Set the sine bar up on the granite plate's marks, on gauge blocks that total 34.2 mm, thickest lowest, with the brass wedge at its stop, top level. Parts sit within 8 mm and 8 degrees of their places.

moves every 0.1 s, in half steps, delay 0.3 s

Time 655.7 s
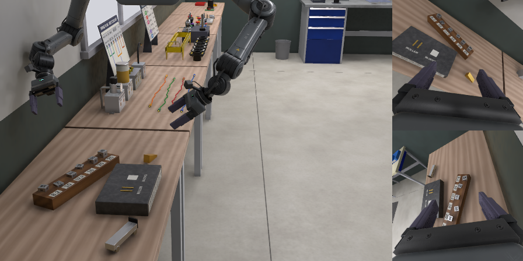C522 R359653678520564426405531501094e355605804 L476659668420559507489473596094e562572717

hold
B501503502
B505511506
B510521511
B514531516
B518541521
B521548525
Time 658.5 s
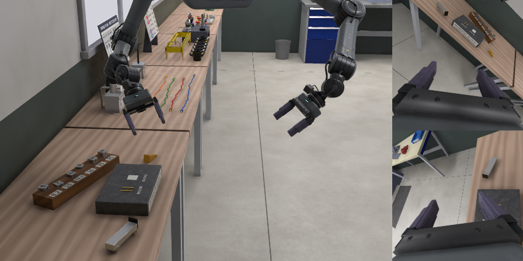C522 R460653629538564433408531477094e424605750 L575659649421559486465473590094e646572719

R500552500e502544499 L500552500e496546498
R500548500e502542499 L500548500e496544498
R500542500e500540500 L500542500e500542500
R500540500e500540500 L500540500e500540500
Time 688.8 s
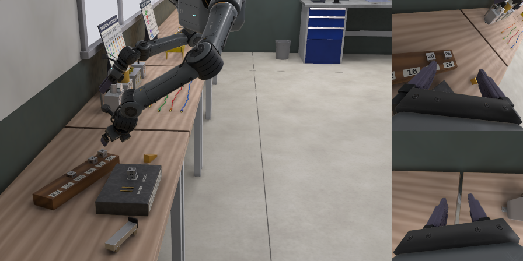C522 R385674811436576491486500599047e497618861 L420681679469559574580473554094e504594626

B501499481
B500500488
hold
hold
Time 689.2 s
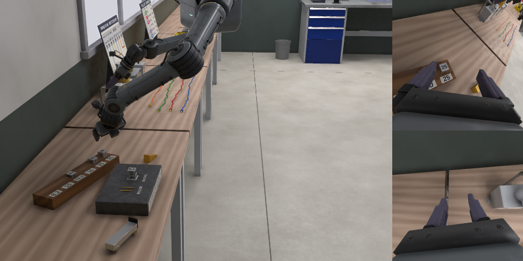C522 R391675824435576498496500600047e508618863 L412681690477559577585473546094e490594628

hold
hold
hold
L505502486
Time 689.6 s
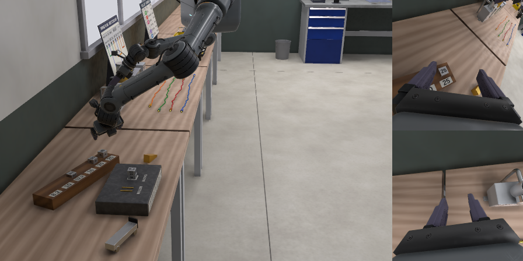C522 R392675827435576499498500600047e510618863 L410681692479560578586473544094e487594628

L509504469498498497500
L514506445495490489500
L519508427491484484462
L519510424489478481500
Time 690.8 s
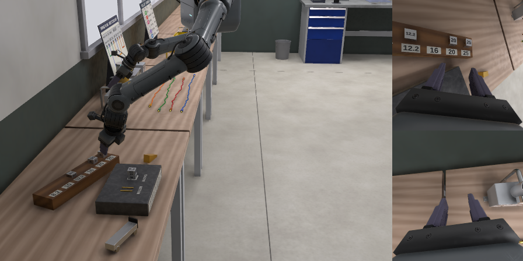C522 R392675827435576499498500600047e510618863 L418686661475578557555463575056e497588621

L516508437487468485500
L516510437488468487500
L516510437486468488500
L517510435487468489500
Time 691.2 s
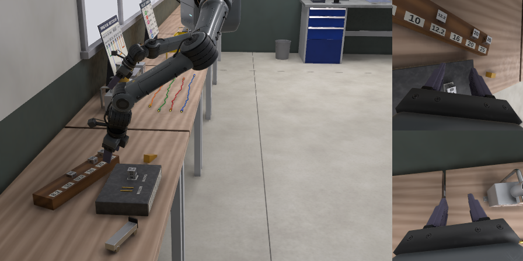C522 R392675827435576499498500600047e510618863 L422688647473586543531466589056e502585618

L516510437487466489500
L516510437487466492500
L516510437487466492500
L519510434487466492500
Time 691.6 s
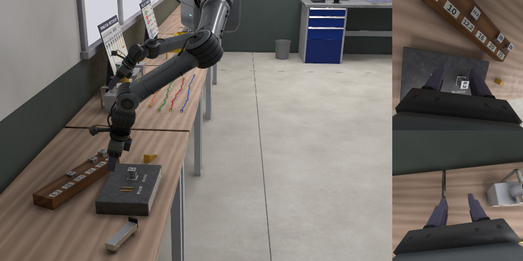C522 R392675827435576499498500600047e510618863 L425690633473592527505473596056e506583617

L515508435486466495500
L515510435488466497500
L516510437487466499500
L517510435487466499500
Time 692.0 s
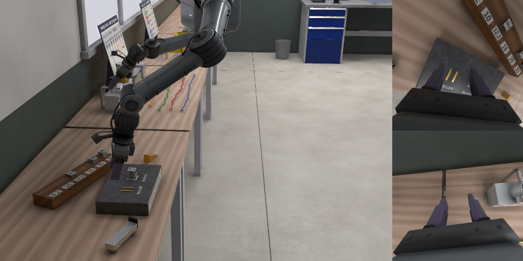C522 R392675827435576499498500600047e510618863 L429692618473596511478483596056e508582616

L517510435487466499500
L516512437486466501500
L517512438487466502500
L516512437488464504500
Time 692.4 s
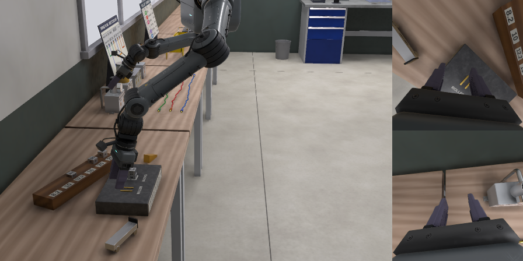C522 R392675827435576499498500600047e510618863 L432694604474596495453492588056e510582616

L516512437486466505500
L514514438485466506500
L514514438486466508500
L516516437486468508500
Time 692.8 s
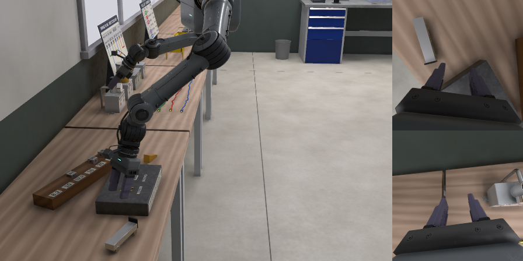C522 R392675827435576499498500600047e510618863 L436697590475595479432499573056e511584617

L516520434486468508500
L516530429487472509500
L516538429490480507500
L511536447495490504500
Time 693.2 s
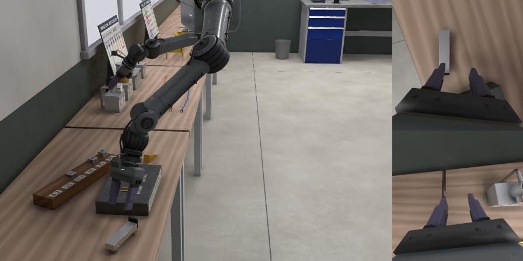C522 R392675827435576499498500600047e510618863 L440700576478590463415501553056e511587618

L503528473
L500516490498500501500
hold
hold
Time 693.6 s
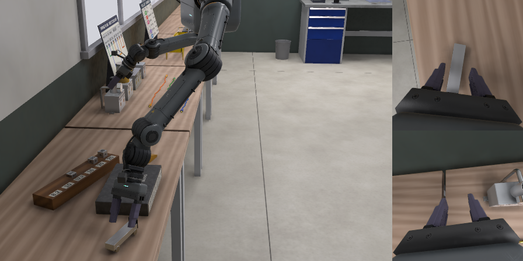C522 R392675827435576499498500600047e510618863 L442707564479587455409500542056e505595623

hold
L499514498
L498526497
L497530500
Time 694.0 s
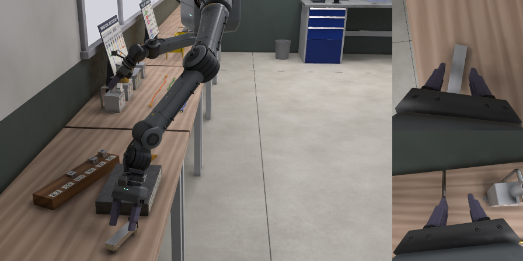C522 R392675827435576499498500600047e510618863 L442709562479587455409500542056e503597624

L498524497500500500460
L499516496500500500460
L499508498499500498460
hold
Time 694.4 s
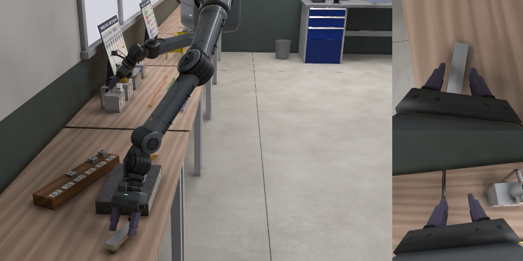C522 R392674827435576499498500600047e510618863 L442714562479587455409500542056e499601628

L500500500500500500460
L500500500500500500462
hold
hold
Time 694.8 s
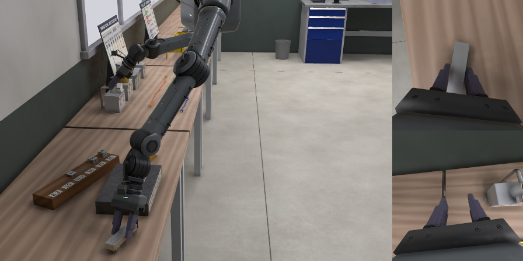C522 R392675827435576499498500600047e510618863 L442716561479587454409501542032e496603631

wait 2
L500486503
L499470508502504499500
L497450517506518491500
L497434530510536483500
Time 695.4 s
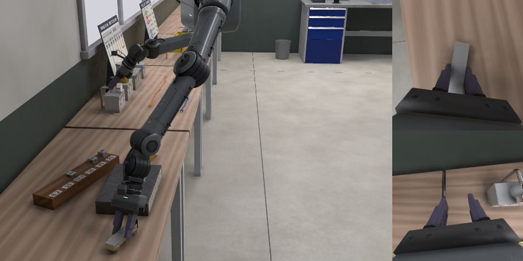C522 R392675827435576499498500600047e510618863 L442716562479587455409501542032e496603631

L497442540514550478500
L496456542517556475500
L494466546518560477500
L493466545519562482500
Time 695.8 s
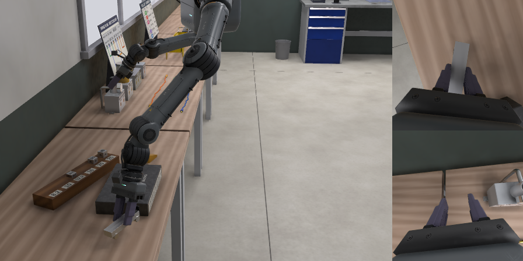C522 R392674827435576499498500600047e510618863 L442706568480591464419506559032e503594622

L497468547519564486500
L497470547519564489500
L495472548521564492500
L494472549522564496500
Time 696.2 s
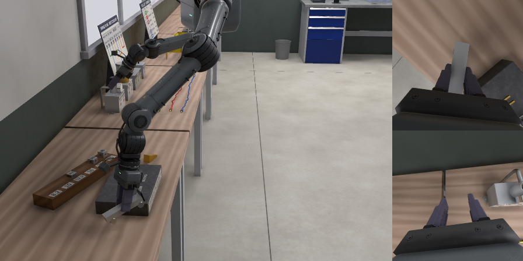C522 R392674827435576499498500600047e510618863 L441701577484597483450507586032e503586619

L495474551522564499500
L496476552523566501500
L494476554524564505500
L493476552524562510500
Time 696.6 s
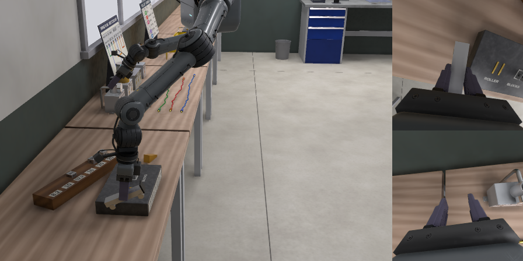C522 R392674827435576499498500600047e510618863 L441696590488599509502492600032e499583618

L496480552527562513500e459494512
L496480552526560516500e455496513
L496482552526558518500e457502516
L496484552527558520500e457496516
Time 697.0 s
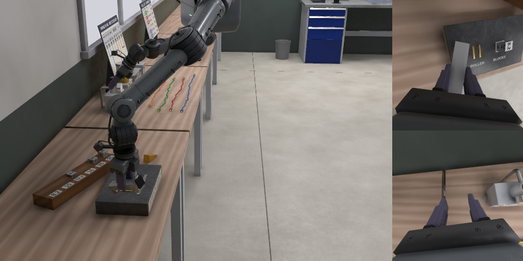C522 R392675827435576499498500600047e510618863 L441692602493595531549476584032e493582619

L494486554529556523500e462488513
L496486552530554528500e473488510
L499488553530552530500e480496510
L499492553531548532500e483504510
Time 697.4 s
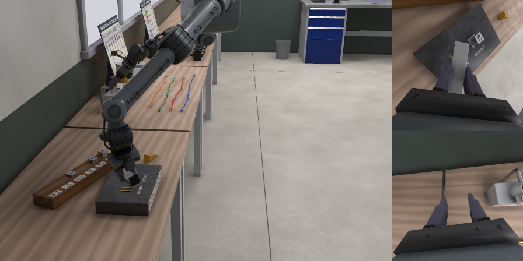C522 R392675827435576499498500600047e510618863 L440690615499585552584472547032e484581623

L497502557531544532500e488514514
L497510557527536530500e492522516
L498518541517522517500e496528515
L500522520506508505500e499526513
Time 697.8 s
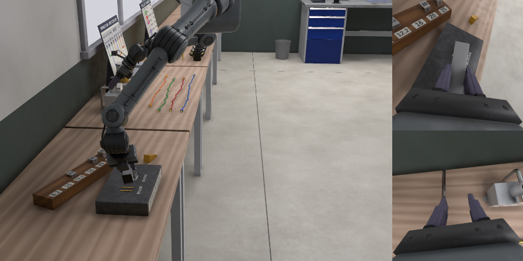C522 R392675827435576499498500600047e510618863 L440689625503573568598486511032e478581626

L501512504e502514506
L499500498e503504500
Le503502500
hold
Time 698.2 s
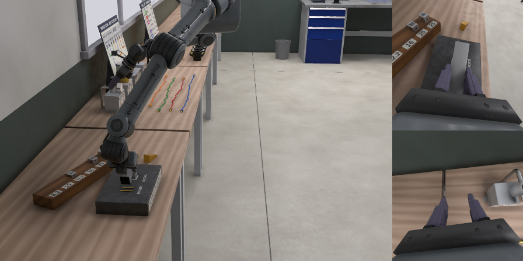C522 R392674827435576499498500600047e510618863 L440694635507565576600499491032e477587629

hold
L498494497503500500500
hold
L499500498
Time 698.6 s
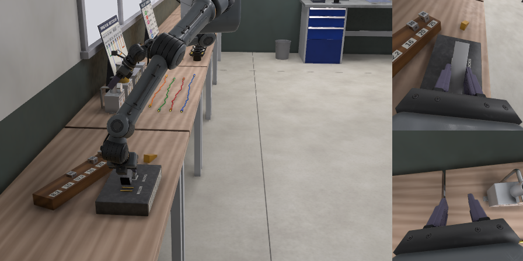C522 R392675827435576499498500600047e510618863 L439694635507565576600500491032e477587630

L498510497
L498514494
L499514496501500502500e503528515
L499510496e505524511
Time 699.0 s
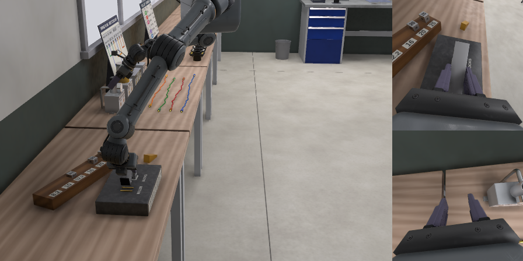C522 R392675827435576499498500600047e510618863 L439695635507564576600500491032e477588630

L500506497e503518508
L500506500500500500524e504510502
hold
hold
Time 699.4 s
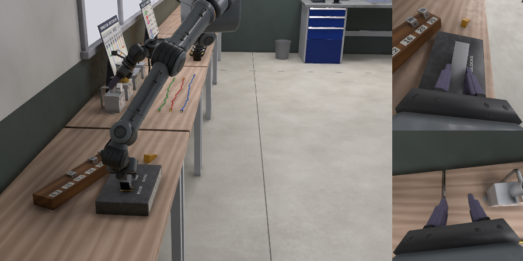C522 R392675827435576499498500600047e510617863 L439698634506564577600500491032e477594634

hold
hold
hold
L500500500
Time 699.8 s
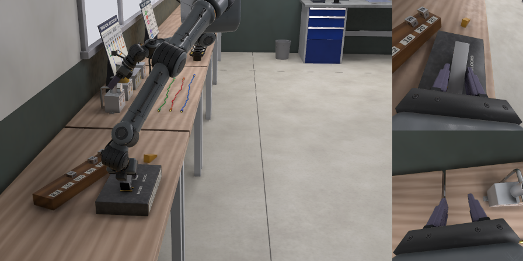C522 R392675827435576499498500600047e510618863 L439699634506564577600500491044e477595634

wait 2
L500488500
L500470500
L499444496
L500422493
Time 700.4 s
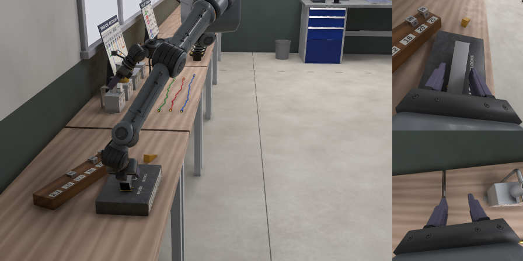C522 R392675827435576499498500600047e510618863 L439699634506564577600500491056e477596634

L500412490
L500416490
L500438493
L499462496
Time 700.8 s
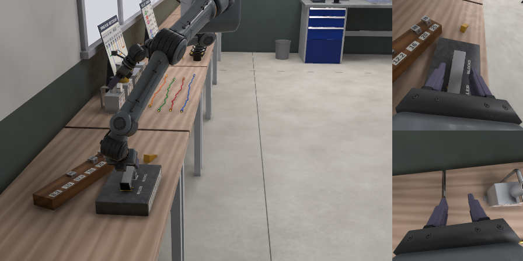C522 R392675827435576499498500600047e510618863 L439690634506564577600501491056e478580626

L500482497
hold
hold
hold
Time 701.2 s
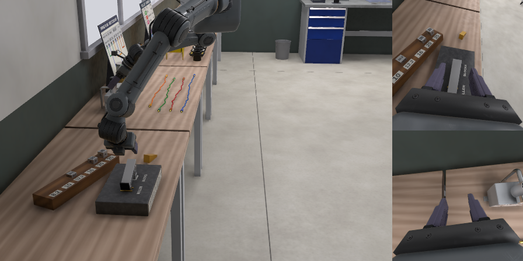C522 R392675827435576499498500600047e510618863 L439674632506564576600501492056e480567620

B499501502
B498502509
B495503519
B492505529
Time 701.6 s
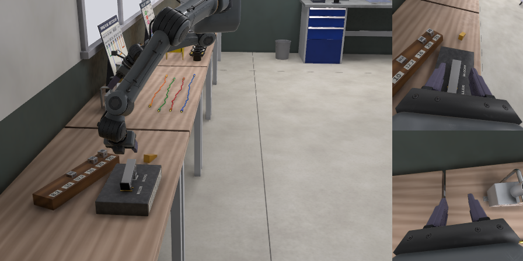C522 R392675827435576499498500600047e510618863 L439673631506564577600501491056e480566620

B490508539
B487509547
B485510555
B483511562
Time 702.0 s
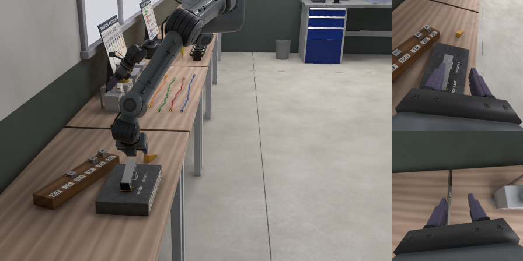C522 R391674818436576495492500600047e506618862 L450673626501564577600500498056e490566618

B482513568
B480513572
B479514576
B478514578
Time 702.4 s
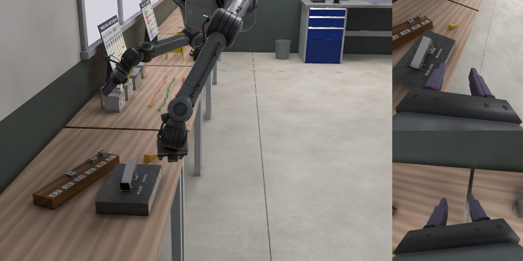C522 R390675793437576484474500597047e497618857 L482673615488564576599500516056e520566614

B478514579
B479514578
B479514577
B479513574
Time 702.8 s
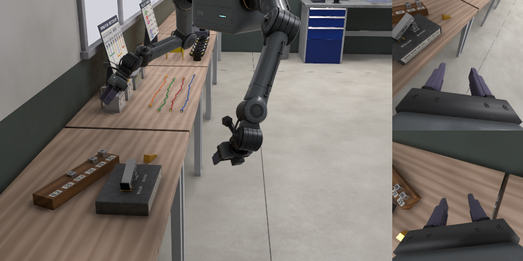C522 R395675764442576471455500589047e485618848 L522673609472564572593500536056e564566617

B481513570
B483512565
B484511558
B486509551
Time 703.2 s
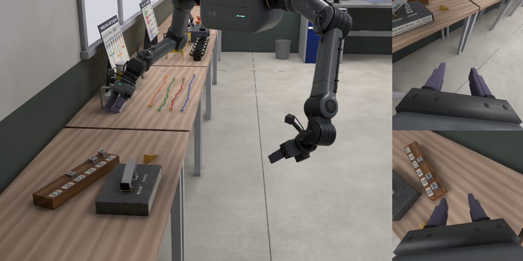C522 R409675731452576457433500575047e475618836 L572673614455564562581501559056e606566630

B489508542
B491506533
B494504524
B496503514
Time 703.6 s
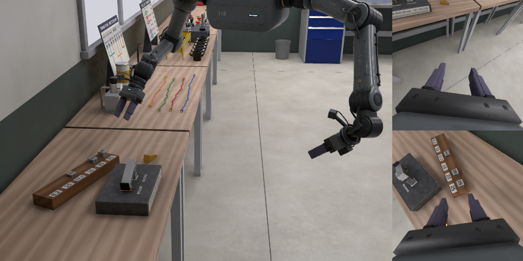C522 R423675711460576449422500562047e469618826 L604673624445564553570500572056e636566647

hold
hold
hold
hold
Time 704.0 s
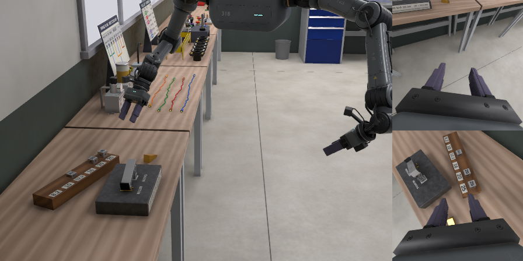C522 R429675705463576447418500557047e468618821 L615673629441564550565501576056e647566656

hold
R507508503500500500504 L500500500
R515518507498498501500
R529534513497494502500
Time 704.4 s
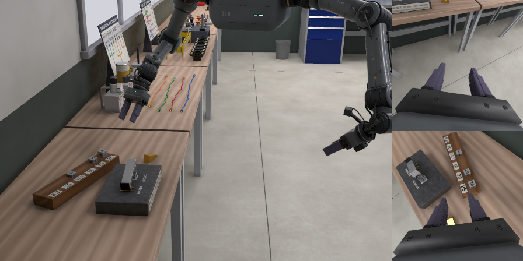C522 R429675705463576447418500557047e468618821 L614673629441564550565500576056e647566656

R541550519492490503500
R550562521491488504500
R554568523489486505500e536500516
R554572520487486507500e539504509
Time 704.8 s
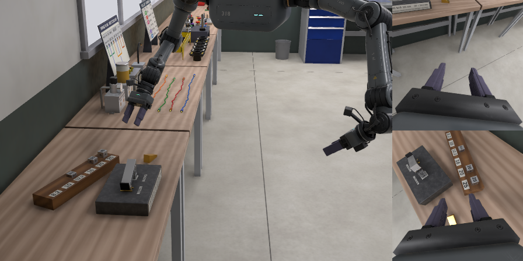C522 R432679706464575445417500555051e469617823 L614673629441564550565500576056e647566656

R553576518489486505500e530506500
R543572511490488507500e522512489
R529564506492490506500e515518484
R517548500e510516483
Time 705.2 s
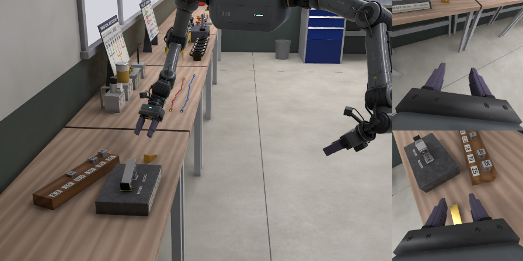C522 R443693711467569436411501547051e476616827 L614673629441564550565500576056e647566656

R506530498e504512485
R500514497e501506492
Re500502497
R500500500
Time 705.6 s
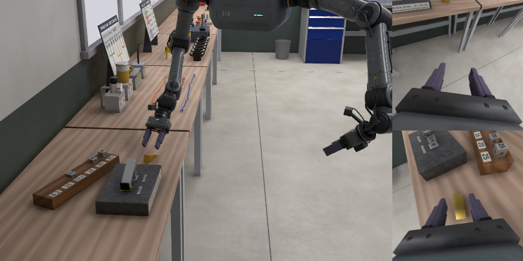C522 R451708712469564430408500540051e480620824 L614673629441564550565500576056e647566656

hold
R499502498
R498508497
R496516495
R496528491
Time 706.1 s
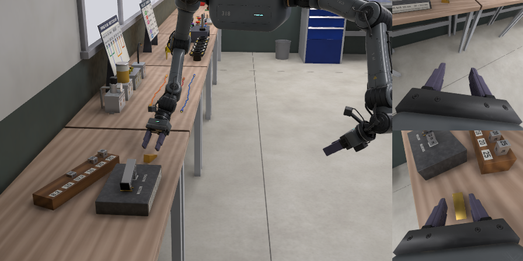C522 R451709712469564430408500540051e480620822 L614673629441564550565500576056e647566656

R495538489
R496530491
R496518495500500500460
R499510498500500500460e490502493
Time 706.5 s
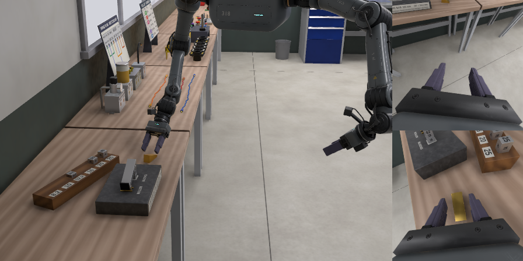C522 R450713711469564430408500540051e480622820 L614673629441564550565500576056e647566656

R499506498500500500460e489500495
Re496500498
R500500500
R500500500500500500460
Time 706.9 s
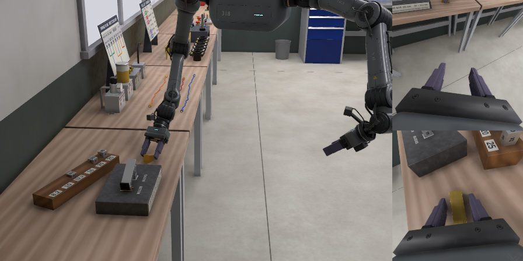C522 R449718709469564430408500540051e479624816 L614673629441564550565500576056e647566656

R500500500500500500470
hold
hold
R500486497
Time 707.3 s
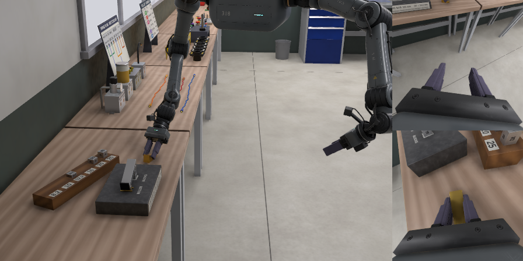C522 R449718709469564430408500540028e479624816 L614673629441564550565500576056e647566656

R500470493
R495446476502498499500
R492428459503496498500
R491422440506494498500e474500492
R489428427509492499500e471510474
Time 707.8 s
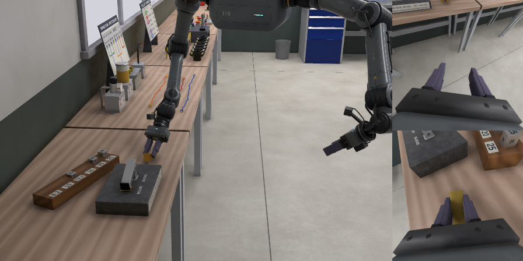C522 R449716709469565430408500540027e478624817 L614673629442564550565500576056e647566656

R489434417510490500500e464514454
R488438412510490500500e462518441
R489446409510490497500e464520430
R487452411510490497500e469522419
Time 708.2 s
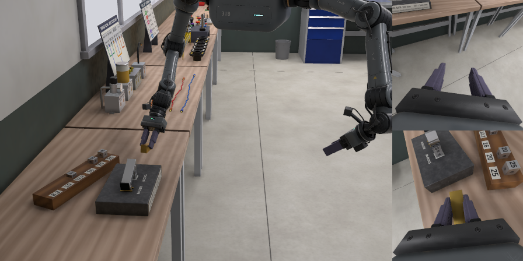C522 R448700697474569433407499536027e472623815 L614673629441564550565500576056e647566656

R485454407510490497500e475522407
R487460403510488497500e482520397
R487466401510488497500e487514386
R487470401509490496500e490508381
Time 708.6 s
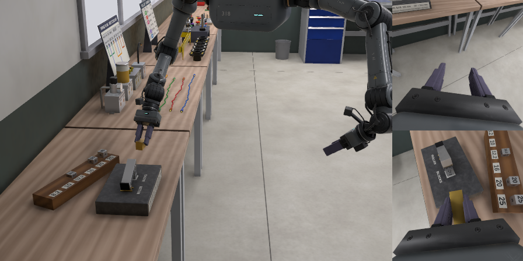C522 R445690680479574436404498529027e464628800 L614673629441564550565500576056e647566656

R487476401509490496500e492498377
R486486399510488497500e493488374
R488498398510488497500e491476375
R488510402509490496500e492464380
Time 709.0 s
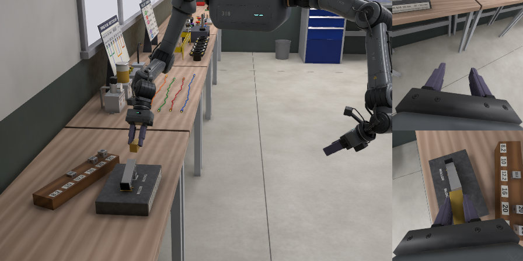C522 R442682656486581442402498520027e461631775 L614673629441564550565500576056e647566656

R489530414508492497500e491458395
R492544431504494499500e485456415
R493542460e487466445
R494530482e490480473
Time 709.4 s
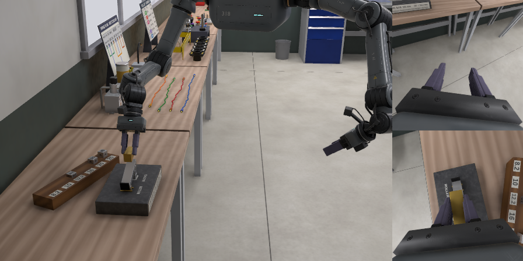C522 R440681636493585448401499512027e459626748 L614673629441564550565500576056e647566656

R496516495
hold
hold
hold
